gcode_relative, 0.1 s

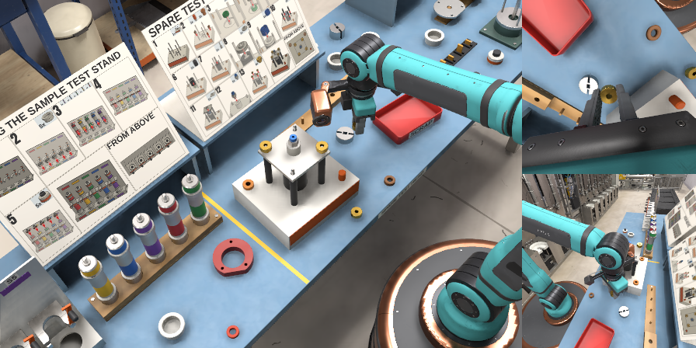R 477 -130 113, 0 0 -100, -60 80 0, 24. Camera 134 782 1216, 35 -49 -80, -86 -50 -7

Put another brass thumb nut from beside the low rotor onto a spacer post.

G91 G1 X7.3 Y10.4 Z13.7 A-0.1 B0.1 C11.7 S0.4
